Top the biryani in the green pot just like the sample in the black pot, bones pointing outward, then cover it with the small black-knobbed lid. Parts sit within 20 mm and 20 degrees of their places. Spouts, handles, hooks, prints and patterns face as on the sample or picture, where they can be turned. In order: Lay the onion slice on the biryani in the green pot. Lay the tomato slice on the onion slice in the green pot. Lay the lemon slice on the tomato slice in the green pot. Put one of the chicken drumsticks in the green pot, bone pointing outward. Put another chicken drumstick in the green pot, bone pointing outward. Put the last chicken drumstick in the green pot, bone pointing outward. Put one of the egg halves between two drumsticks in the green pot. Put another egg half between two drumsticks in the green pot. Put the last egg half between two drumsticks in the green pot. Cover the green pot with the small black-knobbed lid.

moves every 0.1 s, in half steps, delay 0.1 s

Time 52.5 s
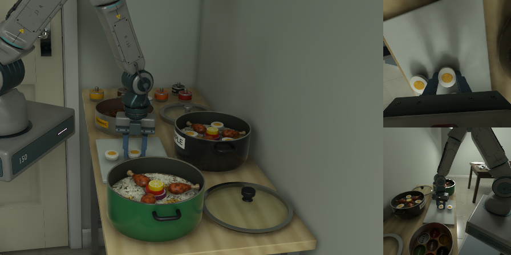C523 R468661572499600500600501505039e432523554

hold
R502474496
R506450488502502499500
R512432466502506499500
R523426443500510500500
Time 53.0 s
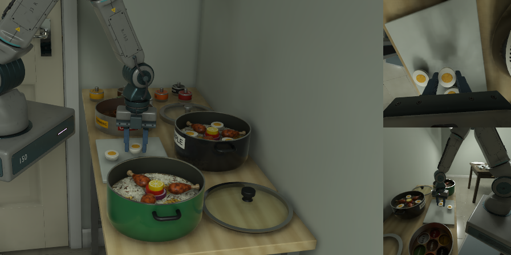C523 R469654570500600500600500505039e428521552

R532428429500514500500
R535436420500516500500
R539446414500518500500
R539452412500520500500
R542460408500520500500
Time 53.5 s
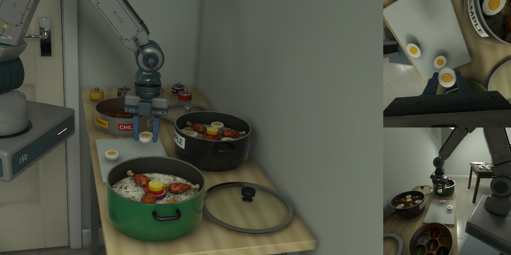C523 R478636549500600500600500490039e416515544

R542466405500518500500
R544478404500518500500
R542492408500516500500
R535510425500510500500
R524522448498504501500
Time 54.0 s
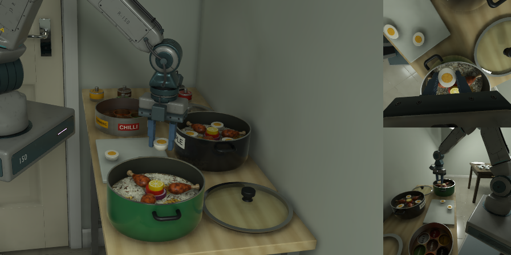C523 R489630524500600501597500474039e418519534

R513518473497502500500
R504508492
hold
hold
R500518500
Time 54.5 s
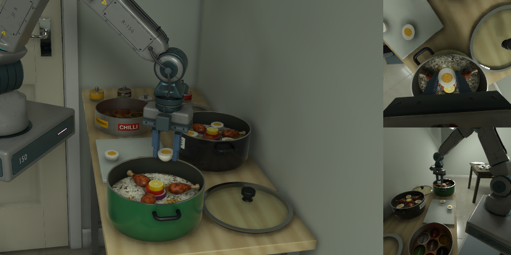C523 R492633519500600500596500473039e421523531

R500538500
R500550500
R500548500
R500542500
R500534500
